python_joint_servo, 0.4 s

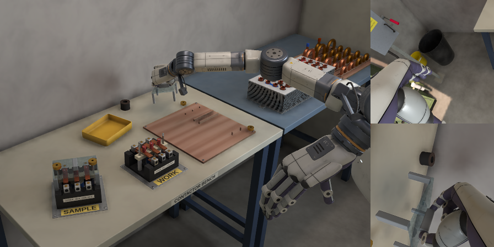R joints 101 59 -113 46 60 -51 -7, 624 -750 95, -22 -71 -67, 98 -16 -15, 24, tips 16 20 124, 15 73 125, 6 44 67, -9 40 59, -21 39 53. L joints 129 57 -84 88 91 -98 31, 526 337 390, 0 0 -100, -100 0 0, 96, tips 15 12 123, 21 -106 124, 4 -106 125, -13 -107 122, -28 -104 102. Torso joints 556. Base. Camera 836 895 904, -16 -84 -51, -99 17 3
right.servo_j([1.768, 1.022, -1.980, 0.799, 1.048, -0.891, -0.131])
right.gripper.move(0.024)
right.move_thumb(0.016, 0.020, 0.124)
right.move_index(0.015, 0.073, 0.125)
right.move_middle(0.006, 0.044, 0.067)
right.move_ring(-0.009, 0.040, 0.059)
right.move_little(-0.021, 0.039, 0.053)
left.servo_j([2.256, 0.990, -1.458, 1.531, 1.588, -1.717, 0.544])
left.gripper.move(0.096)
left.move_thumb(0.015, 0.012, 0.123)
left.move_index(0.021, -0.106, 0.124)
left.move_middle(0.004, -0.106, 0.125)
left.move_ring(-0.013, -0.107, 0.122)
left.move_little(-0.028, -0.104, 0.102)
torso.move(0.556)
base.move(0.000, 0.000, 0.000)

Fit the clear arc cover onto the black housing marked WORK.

right.servo_j([1.811, 1.033, -1.752, 0.752, 1.544, -1.055, -0.774])
right.gripper.move(0.009)
right.move_thumb(0.016, 0.037, 0.121)
right.move_index(0.017, 0.057, 0.122)
right.move_middle(0.006, 0.044, 0.063)
right.move_ring(-0.010, 0.041, 0.056)
right.move_little(-0.021, 0.040, 0.052)
